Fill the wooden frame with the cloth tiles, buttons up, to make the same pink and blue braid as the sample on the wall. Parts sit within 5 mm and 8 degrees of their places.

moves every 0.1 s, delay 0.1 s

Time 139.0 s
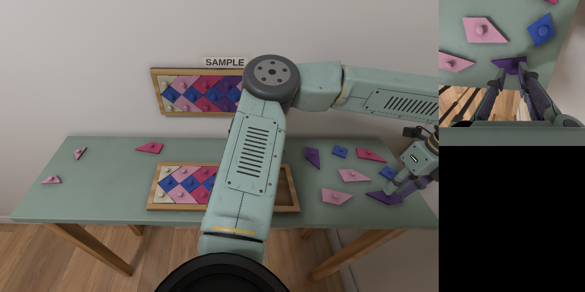C548 R614617318500600500600500507025e525555331

R500501501500500500500
hold
hold
R499506500
R498512501
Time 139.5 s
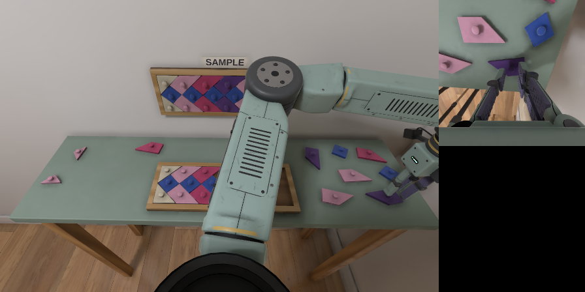C548 R614618318500600500600500507025e525555331

R498514501
R500510501
R500505500
hold
hold
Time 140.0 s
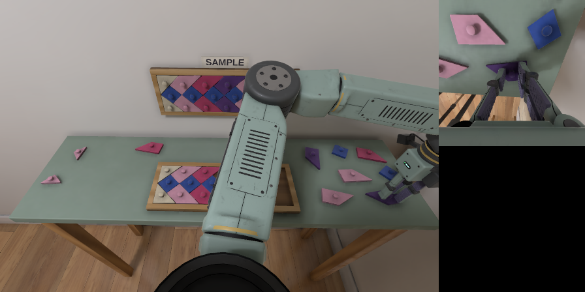C548 R614622319500600500600500507025e524557332

hold
R500500499500500500476
hold
hold
hold
hold
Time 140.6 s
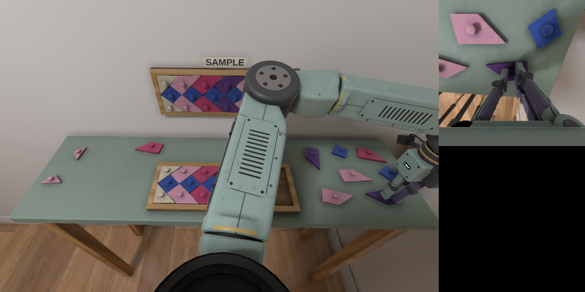C548 R614622318500600500600500507011e524557332

hold
hold
hold
R500499500
R500493500
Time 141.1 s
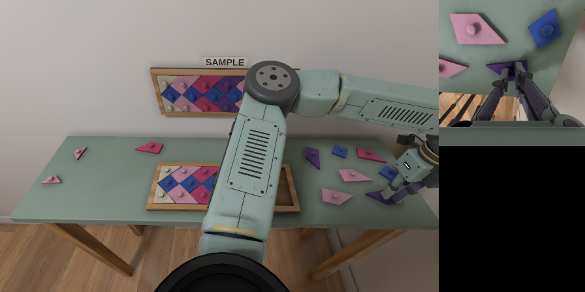C548 R614622318500600500600500507010e524557332

R499486501500501500500
R490481502500507500500
R479480504500515500500
R464481506500523500500
R453485508500529500500e453502507
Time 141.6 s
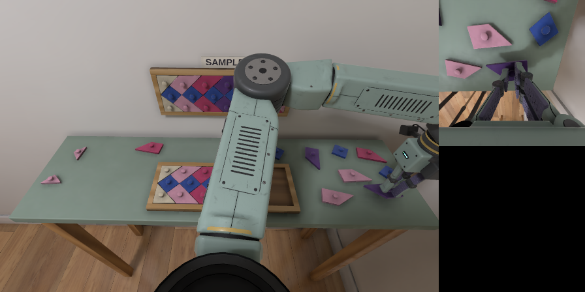C548 R606613320500600500599500488010e516553332

R447490509500534501500
R446493509499537501500
R444495509499540501500
R445496508500539501500
R444498509500539501500
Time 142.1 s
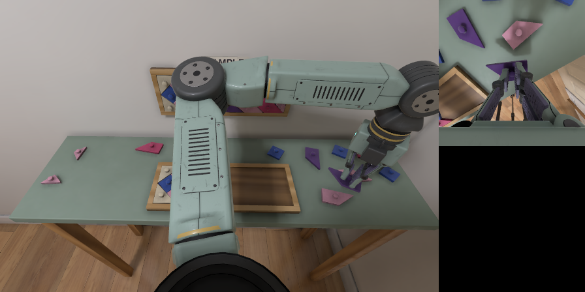C548 R578609324501600500572500430010e488557333

R444498509500539501500
R445500510500539501500e446509485
R445500509500539501500e447504480
R444500509500539501500e447505476
R445501509499539501500e448503472
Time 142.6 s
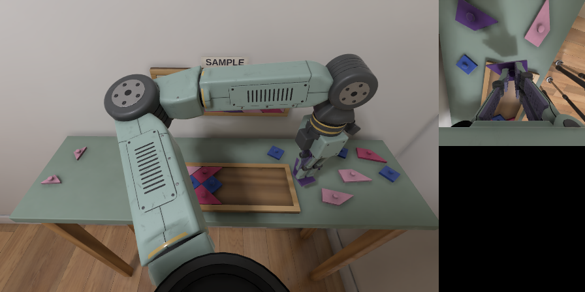C548 R549609329501600501511501401010e460562324

R446502509499539501500e451503469
R445503509500539501500e453498464
R445504509500539501500e455502462
R447504509500538501500e461500461
R452505508500534500500e466505463
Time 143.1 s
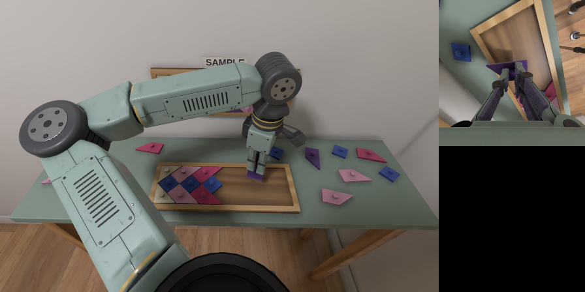C548 R521610333500600500445500416010e436563305

R458506507500529500500e475509470
R469507505500521501500e482504477
R480507504500514501500e490493483
R491504502e495490490
hold
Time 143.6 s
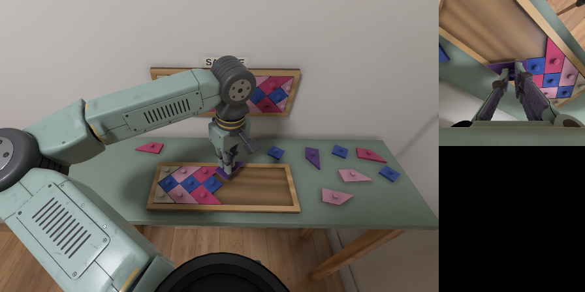C548 R507613335500600500421500439010e427563294

R500500500
hold
R500501500
R501508500500501500500
R502515500
R501514500
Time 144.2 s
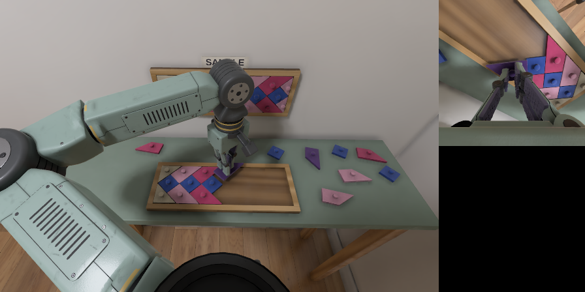C548 R507617335500600500420500440010e427565294

R499509501
R498505500
R498503500
hold
hold
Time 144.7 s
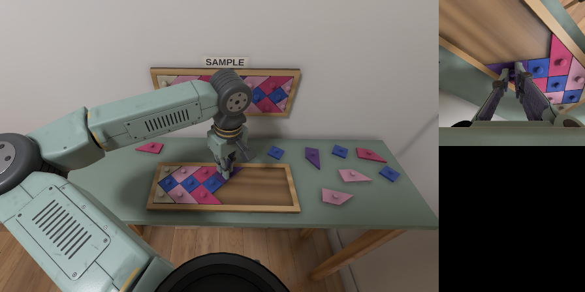C548 R507619335500600500420500440010e427566294

hold
R500500500500500500514
hold
hold
hold
hold
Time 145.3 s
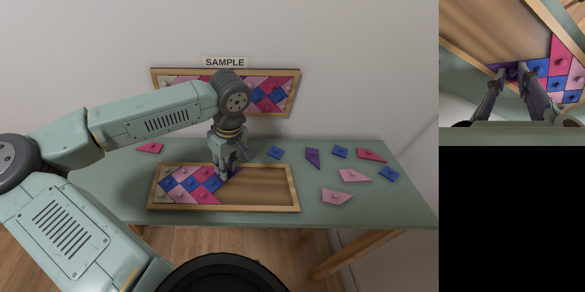C548 R507619335500600500420500440025e427566294

hold
R500497500
R500490500
R506483502
R516480504
R529483508
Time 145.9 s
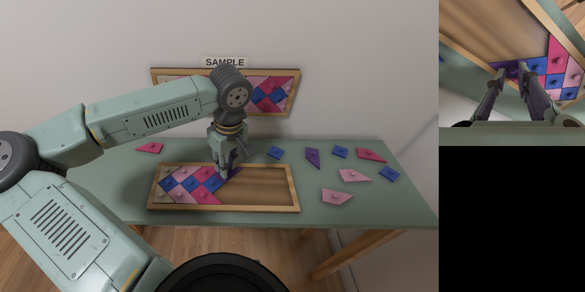C548 R508615336500600500420500440025e429563296

R540487511500501500500
R548491513
R552495514500502500500
R553498514
R553500514
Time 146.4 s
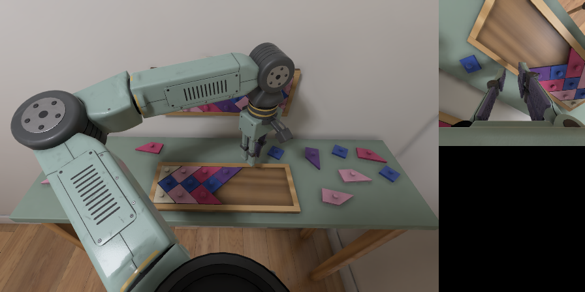C548 R530609342499600499419499441025e448557315

R552501514501501499500
R551502514501502499500
R552504514
R551507514500501500500
R548509514500501500500
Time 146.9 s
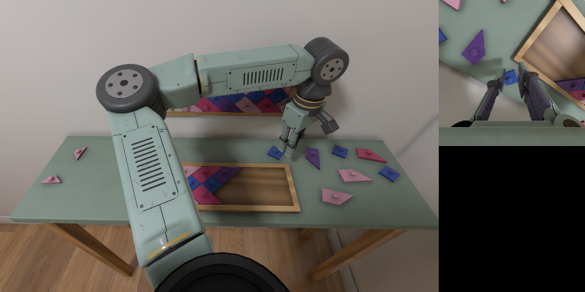C548 R557610349500600499418499443025e473556329

R543511512501502499500
R532512509
R522513506
R511510504
hold
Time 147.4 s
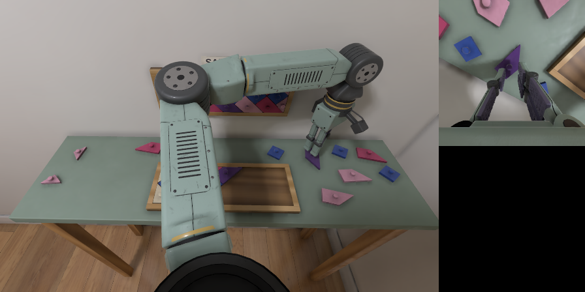C548 R575616354500600500417500444025e487559333

hold
R499500500500500500500
hold
R499504500
R499510500
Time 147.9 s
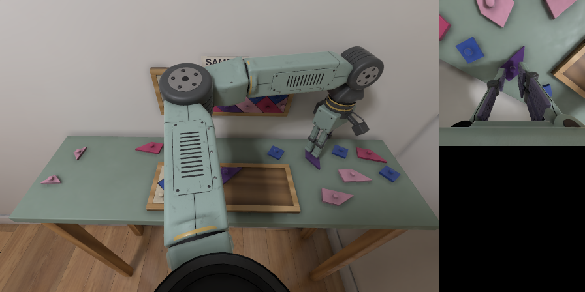C548 R575617354500600500417500444025e487559333

R499514501
R499513501
R499508500
R500504500
R500501500
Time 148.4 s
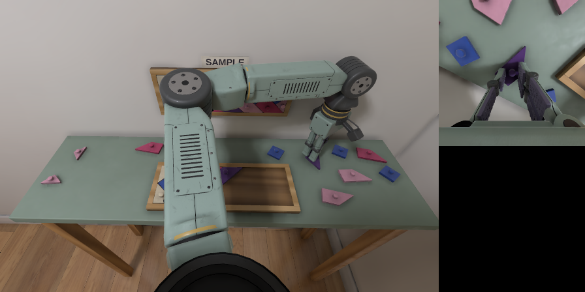C548 R574622355500600500417500444025e487562334

hold
hold
R500500500500500500475
hold
hold
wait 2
